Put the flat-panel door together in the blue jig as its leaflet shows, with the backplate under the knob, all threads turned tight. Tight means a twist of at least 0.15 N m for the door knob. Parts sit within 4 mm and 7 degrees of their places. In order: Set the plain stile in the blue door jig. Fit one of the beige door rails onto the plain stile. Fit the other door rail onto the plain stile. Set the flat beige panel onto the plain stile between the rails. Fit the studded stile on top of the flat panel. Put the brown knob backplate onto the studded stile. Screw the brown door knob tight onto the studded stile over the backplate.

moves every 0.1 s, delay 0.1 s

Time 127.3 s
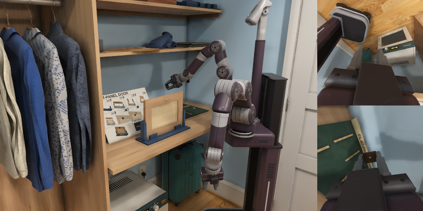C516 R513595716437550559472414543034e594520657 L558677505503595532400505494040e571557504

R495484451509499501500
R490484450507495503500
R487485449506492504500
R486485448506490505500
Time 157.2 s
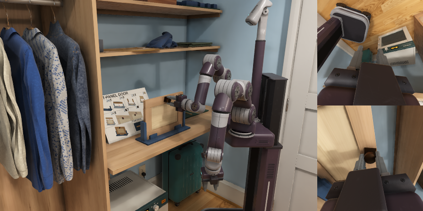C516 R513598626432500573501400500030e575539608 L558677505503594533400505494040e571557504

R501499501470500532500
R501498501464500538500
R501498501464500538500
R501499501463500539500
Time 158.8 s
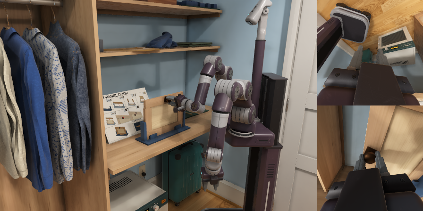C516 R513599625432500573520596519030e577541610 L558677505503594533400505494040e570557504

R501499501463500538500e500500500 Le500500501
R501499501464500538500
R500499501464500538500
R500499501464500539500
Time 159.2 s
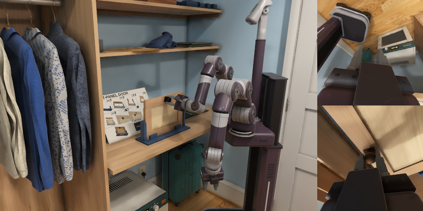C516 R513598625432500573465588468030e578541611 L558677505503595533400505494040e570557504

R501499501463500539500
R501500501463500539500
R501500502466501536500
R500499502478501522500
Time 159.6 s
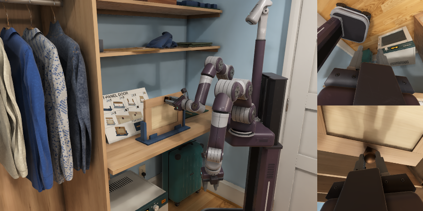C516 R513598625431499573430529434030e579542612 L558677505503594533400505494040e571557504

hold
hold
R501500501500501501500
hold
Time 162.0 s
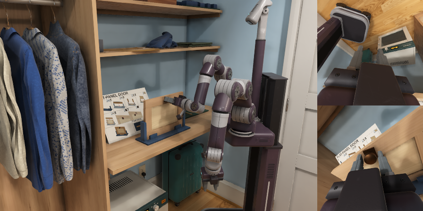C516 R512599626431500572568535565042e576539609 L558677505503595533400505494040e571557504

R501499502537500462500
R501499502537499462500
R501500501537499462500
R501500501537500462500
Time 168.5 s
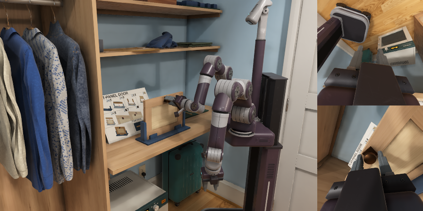C516 R512599625431500572554566552042e576540610 L558677505503595533400505494040e571557504

R501499501538500461500
R501499501538500461500
R501499501538500461500
R501500501537500461500
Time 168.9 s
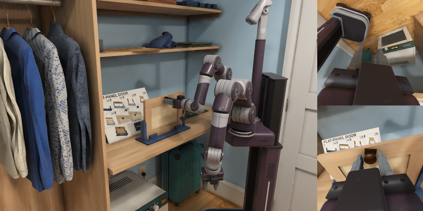C516 R512599625431500572572492569042e576540609 L558677505503595533400505494040e571557504

R501500501538500461500
R501499501538500462500
R501499502538500462500
R501499501538500461500
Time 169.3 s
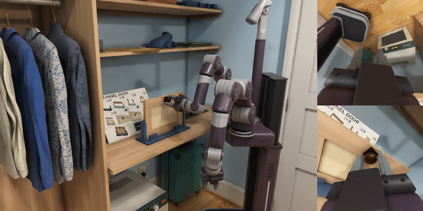C516 R512599625431500572546423544042e575539608 L558677505503595533400505494040e571557504

R501499501537500461500
R501499501538500461500
R501499501535500464500
R501500501522500478500
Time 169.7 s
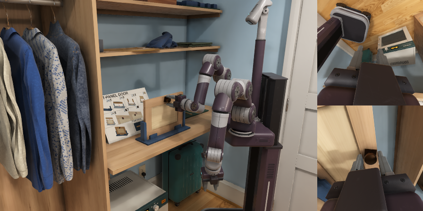C516 R512599625431500572492401493042e575538608 L558677505503595533400505494040e571557504

R501499501508500492500
hold
R501499502500500501460
R501500502500500501460
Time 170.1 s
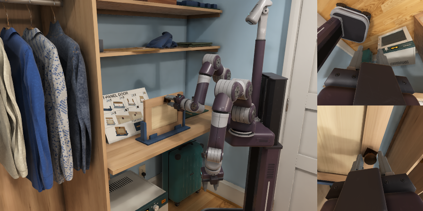C516 R512599625431500573472408474042e574538608 L558677505503594533400505494040e570557504

R501500501500500500469
hold
R501500501497500503500
R501500501484500516500
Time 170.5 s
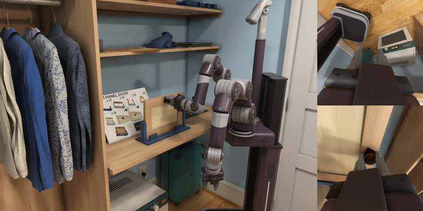C516 R512599625431499572472408473030e574539607 L558677505503594533400505494040e571557504

R501500501470500530500
R501500501462500538500
R501500502461500539500
R501500502461500538500
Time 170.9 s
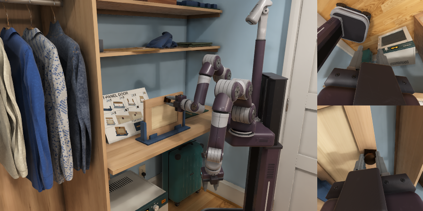C516 R512599625431499572510401508030e574539608 L558677505503594533400505494040e570557504

R500500502462500538500
R501500501461500539500
R501500501461500539500
R500500501461500539500
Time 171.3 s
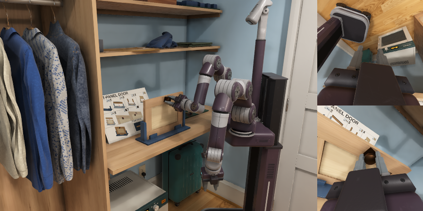C516 R512598626431499572558440555030e575539609 L558677505503594533400505494040e570557504

R500500501461500539500
R500500501462500539500
R500500501462501539500
R500500501462501539500
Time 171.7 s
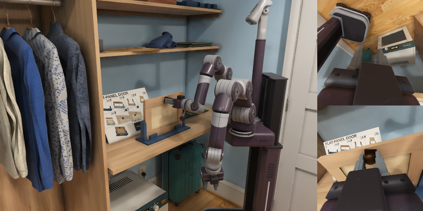C516 R512599626431500572571517568030e576540609 L558677505503595533400505494040e571557504

R500500501461500539500
R500500501462500539500
R500500501462500539500
R500500501461500539500
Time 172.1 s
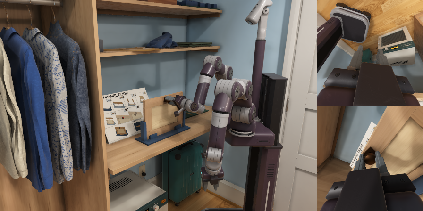C516 R512598626431499572541582539030e577541610 L558677505503594533400505494040e571557504

R500500501461500539500
R500500501462500539500
R501500501462500539500
R501500501461500539500
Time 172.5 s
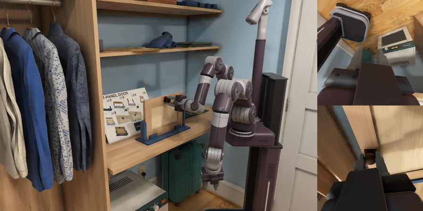C516 R512599626431499572485598486030e578542612 L558677505503594533400505494040e571557504

R500500501461501539500e500502502
R500500501462501539500
R500500501462500539500
R500500501462500539500
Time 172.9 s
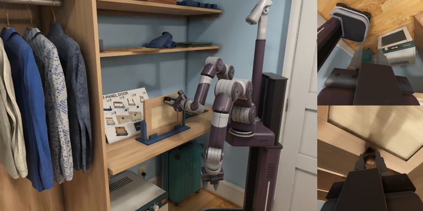C516 R512599625431500573439553442030e579543613 L558677505503595533400505494040e570557504

R500500501464500536500
R501499502477501523500
R501499502491501509500
hold
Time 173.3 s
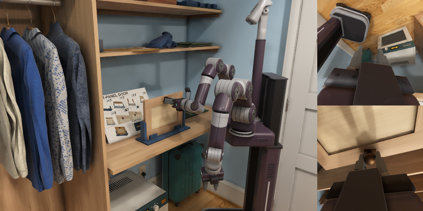C516 R512599625431500572429489431030e580544614 L558677505503594533400505494040e571557504

hold
R501500501500501500512
R501499501502501497500
R501499501515500483500
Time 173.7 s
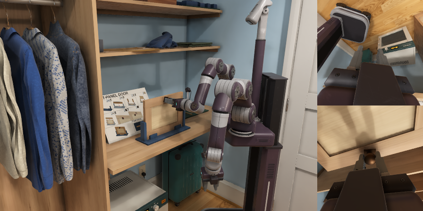C516 R512599626431500572428487431034e580544614 L558677505503594533400505494040e570557504

R501499501530500469500
R501500501537500462500
R501500501538500461500
R501499501538499461500
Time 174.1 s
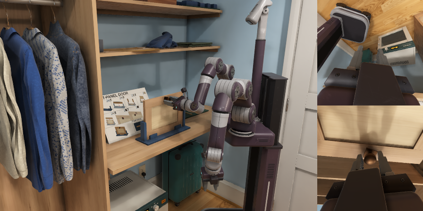C516 R512599625431501573433538436042e579543613 L558677505503595533400505494040e570557504

R501499501538499461500
R501499501538500461500
R501499501538500461500
R501499501538499461500
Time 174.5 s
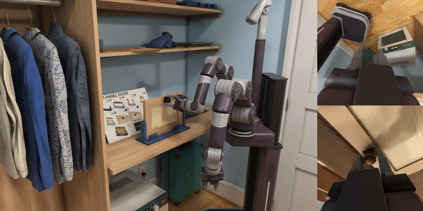C516 R512599625431500573474593475042e578542612 L558677505503595533400505494040e571557504

R501499501537499461500
R501500501538500461500
R501499501538500461500
R501499501538500461500
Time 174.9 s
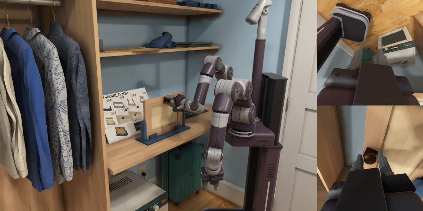C516 R512599625431500573531591528042e577541610 L558677505503595533400505494040e571557504

R501499501537500461500
R501500501538499461500
R501499501538499461500
R501499502538500461500
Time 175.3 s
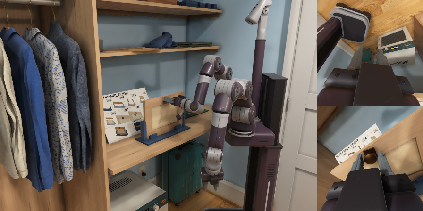C516 R512599625431500573568534565042e576540609 L558677505503595533400505494040e571557504

R501499501538500461500
R501499501538500461500
R501500501538500461500
R501500502538500461500
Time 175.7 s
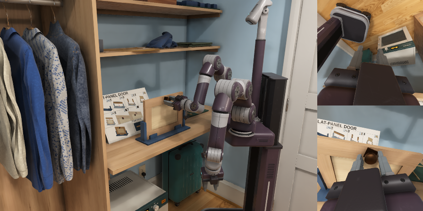C516 R511599625431500572565455562042e575539609 L558677505503595533400505494040e571557504

R501499501538500461500
R501499501538500461500
R501499501538500460500
R501499501538500461500
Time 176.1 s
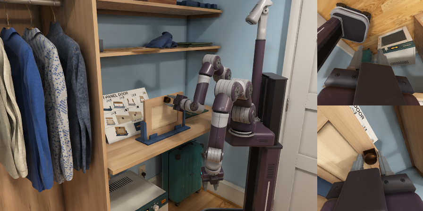C516 R512599625431500573521404520042e575539608 L558677505503595533400505494040e571557504

R501499501535499464500
R501499501522499477500
R501499501508500492500
hold
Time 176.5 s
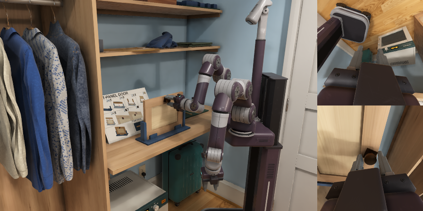C516 R511599625431501572473407475042e574538608 L558677505503594533400505494040e570557504

R501500501500500500460
R502500501500500500460
R502499501500500500460
R501499502
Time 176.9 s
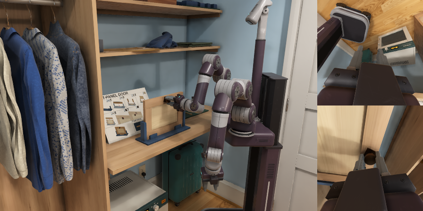C516 R512599625431500572472408474030e574539608 L558677505503594533400505494040e570557504

R501499502497500503500
R501499502484500517500
R501499501470501531500
R501499501464501537500
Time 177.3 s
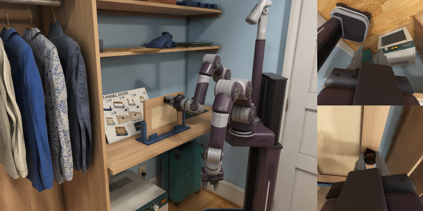C516 R511599625431500572481403483030e574539608 L558677505503594533400505494040e570557504

R501500501462500539500
R501500501462500539500
R501500502461501539500
R501500502461501539500
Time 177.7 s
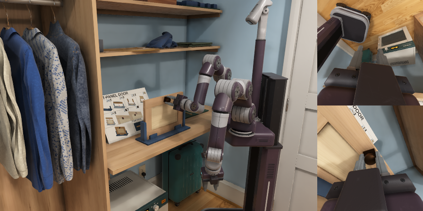C516 R512598625431500572536413534030e575539608 L558677505503594533400505494040e570557504

R501500502461500539500
R500500501461500539500
R500501501461500539500
R500501501462501539500
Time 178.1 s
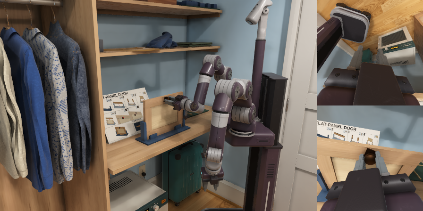C516 R512598626431500572570476567030e576539609 L558677505503594533400505494040e570557504

R500500501462501539500
R500500501461501539500
R500500501461501539500
R500500501462501539500
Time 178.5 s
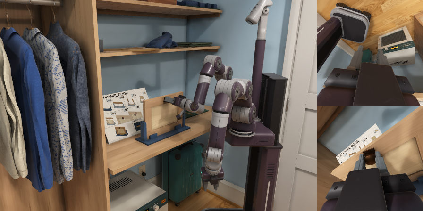C516 R512598626431500572561554558030e576540610 L558677505503594533400505494040e570557504

R500500501462501539500
R500500501462500539500
R500500501462500540500e500502501
R500500501462500539500
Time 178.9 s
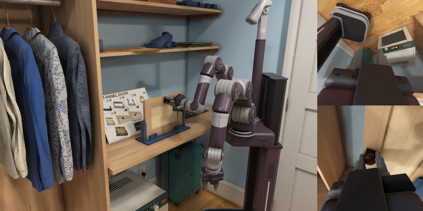C516 R512599626431500572514598514030e577541611 L558677505503594533400505494040e570557504

R500500501461501539500
R500500501461501539500
R501499501462501540500
R501499501462500540500
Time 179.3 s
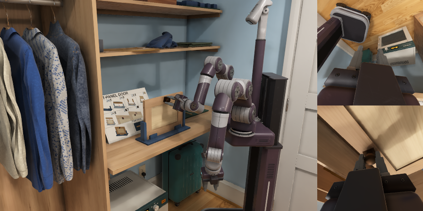C516 R511599626431501573459582460030e578542612 L558677505503594533400505494040e570557504

R501499501462500540500
R501499502462501539500
R501499502464501537500
R501499502477501523500
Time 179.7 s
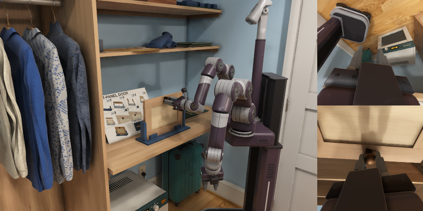C516 R511599625431500572429516431030e580544614 L558677505503594533400505494040e570557504

R502499502492501509500
hold
R501499501500501500500
hold
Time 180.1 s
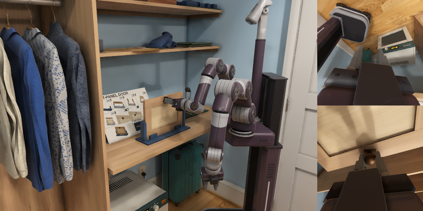C516 R511599626431500572428487431030e580544614 L558677505503594533400505494040e570557504

hold
R502499501501500500512
R502498501503500498500
R502498501516500485500
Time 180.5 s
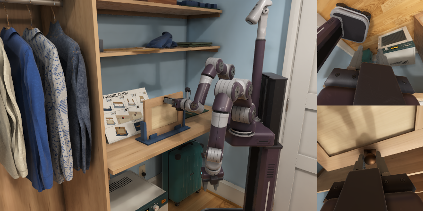C516 R511599626431500572428487431042e580544614 L558677505503594533400505494040e570557504

R501499501530500470500
R501499500537500462500
R501500501538500461500
R501499501538500461500
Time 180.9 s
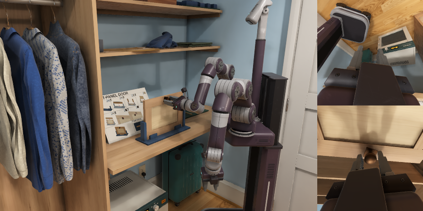C516 R512598625431500572433538436042e579543613 L558677505503595533400505494040e570557504

R501499501538500461500
R501499501538500461500
R501500501538500461500
R501500501538500461500
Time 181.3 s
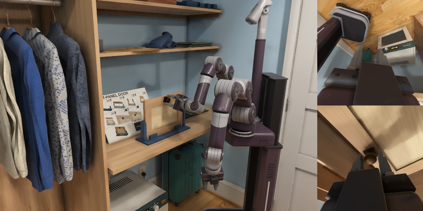C516 R512598625431500572473593474042e578542612 L558677505503595533400505494040e570557504

R501499501538500461500
R501499501538500461500
R501499502538500461500
R501499502538500461500
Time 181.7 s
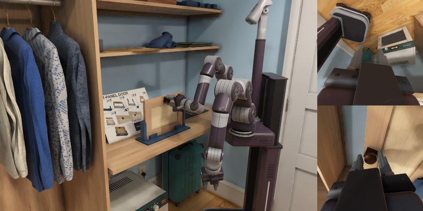C516 R512598625431500573530591529042e577541611 L558677505503595533400505494040e570557504

R501499501538500461500
R501500501537500462500
R501500501537500461500
R501499501538500461500
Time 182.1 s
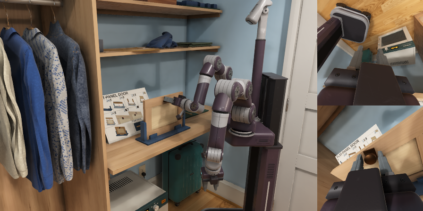C516 R512598625431500572568534565042e576540610 L558677505503595533400505494040e570557504

R501499501538500461500
R501499501538500461500
R501499501538500461500
R501499501538500461500
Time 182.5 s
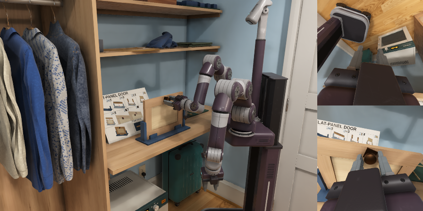C516 R512598625431500572565456562042e575539609 L558677505503595533400505494040e570557504

R501499501538500462500
R501500501538500462500
R501499501538500461500
R501499501537500461500
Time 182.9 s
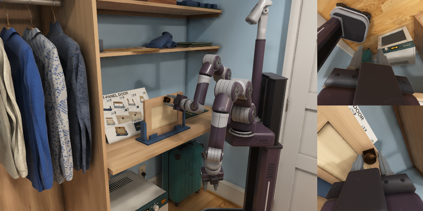C516 R512598625431499572522405521042e575539608 L558677505503595533400505494040e570557504

R501499502535500464500
R501499501523500478500
R501499501509500492500
hold
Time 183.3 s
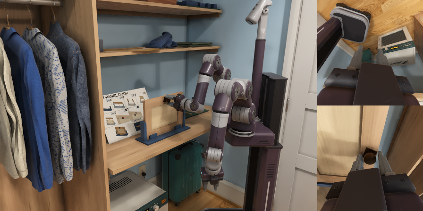C516 R511598625431500572475406475042e574538608 L558677505503595533400505494040e570557504

R501500501500500500460
R501500501499500500460
R501499501499500500466
hold
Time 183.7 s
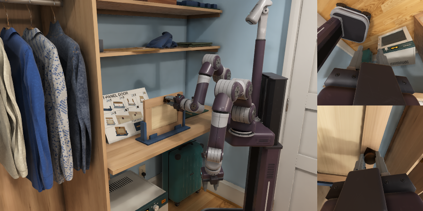C516 R511598625431500572473407474030e574538608 L558677505503594533400505494040e570557504

R501499501497500503500
R502499501484500517500
R502499501470500531500
R501499502464500537500
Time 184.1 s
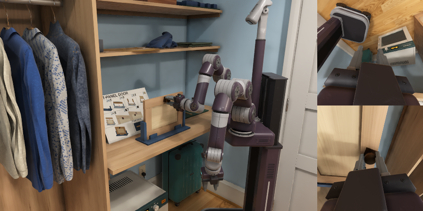C516 R511598625431500572483403483030e574538608 L558677505503594533400505494040e570557504

R501499502462500539500
R501500501461500540500
R501499501461500539500
R501499501462500539500
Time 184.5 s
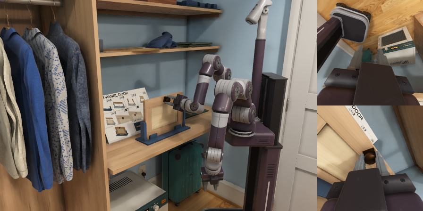C516 R512598626431499573538415535030e575539608 L558677505503594533400505494040e570557504

R501500501462500539500
R501499501462499540500
R501499501462499539500
R501499501461499539500
